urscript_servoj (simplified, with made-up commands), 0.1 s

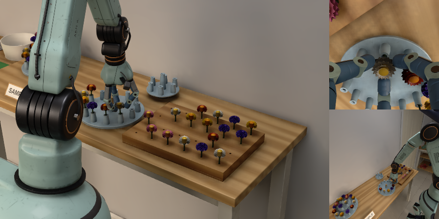R joints -19 12 129 -5 25 -97, 350 127 927, 9 4 -99, -50 87 -1, 28, tips 0 -22 146, 19 10 147, -19 11 146. Torso joints 268. Base. Camera -748 -852 1713, 70 52 -48, 59 -81 -1
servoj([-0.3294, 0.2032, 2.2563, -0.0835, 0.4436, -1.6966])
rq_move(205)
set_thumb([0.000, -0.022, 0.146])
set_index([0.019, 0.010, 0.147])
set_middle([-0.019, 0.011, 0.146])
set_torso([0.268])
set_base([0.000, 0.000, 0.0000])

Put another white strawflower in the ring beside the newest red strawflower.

servoj([-0.3296, 0.2056, 2.2585, -0.0859, 0.4384, -1.6942])
rq_move(196)
set_thumb([0.000, -0.026, 0.146])
set_index([0.022, 0.011, 0.147])
set_middle([-0.022, 0.013, 0.146])
set_base([0.000, 0.000, -0.0001])
